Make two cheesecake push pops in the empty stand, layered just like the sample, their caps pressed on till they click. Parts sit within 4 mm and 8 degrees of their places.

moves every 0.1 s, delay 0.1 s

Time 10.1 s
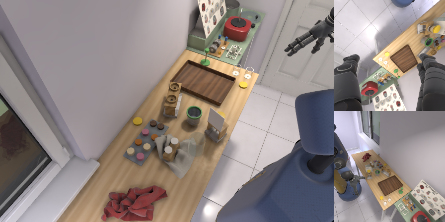C552 R670717509470595508408474469152t500408677i515590678m485590678e753637408

R513525506499501503500e510530505
R511526506499501502500e509529506
R509526506499501502500e507527507
R507527506499500502500e507530508
R505528506499500502500e506530508
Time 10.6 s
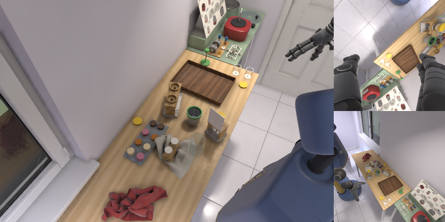C552 R676731513465593506410468471152t500408677i515590678m485590678e758653411

R503529506499499502500e504529510
R501529506499499502500e503530511
R499529505e502528511
R497529505499499501500e500526512
R496529505499498501500e498526514
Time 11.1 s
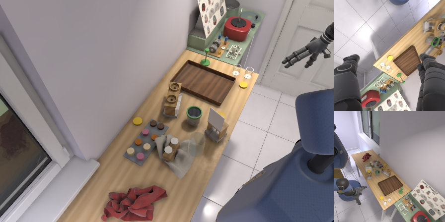C552 R676748517461592503412464471152t500408677i515590678m485590678e760667416

R493529505499497501500e497526515
R492527506499497501500e496526516
R491527505e495523515
R489526505500497500500e494523516
R488526505500496500500e491521518
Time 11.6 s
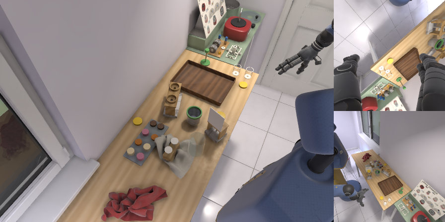C552 R672763520459591499414461467152t500408677i515590678m485590678e758680424

R487524506500496499500e489519520
R486524505499496499500e489517520
R486522506500496499500e490516519
R485522506500496499500e489514519
R485518506501496499500e488513519
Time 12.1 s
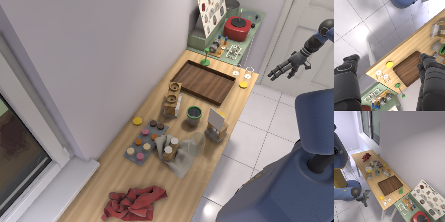C552 R665777524461592495416462460152t500408677i515590678m485590678e752689433

R485518505500496498500
R485516506501495498500
R485515506501495497500
R485513507501495497500
R486512507501495497500e485506518
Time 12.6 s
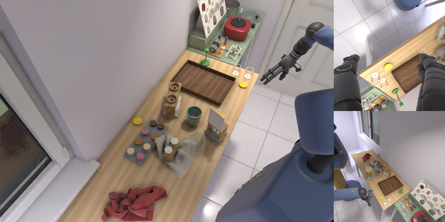C552 R658786529465593492419465453152t500408677i515590678m485590678e745694443

R486511506501495497500
R488509507502495497500
R488509506502495497500
R489506507502496497500
R490505508502496496500
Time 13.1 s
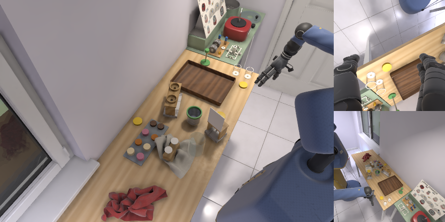C552 R651792533470595491422470445152t500408677i515590678m485590678e738697452

R491504508502495496500
R491503508502495496500
R492501508502496496500
R494500508502496496500
R494499508502496496500e486490514
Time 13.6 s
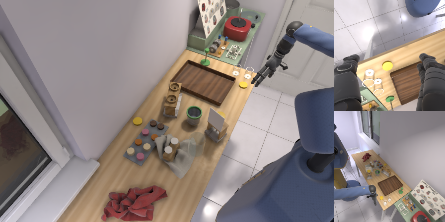C552 R648794538478597491425477438152t500408677i515590678m485590678e731699459

R495498508502496495500e485473515
R496496510503496495500
R497495512503496494500
R498495513503495494500
R498494511503496495500
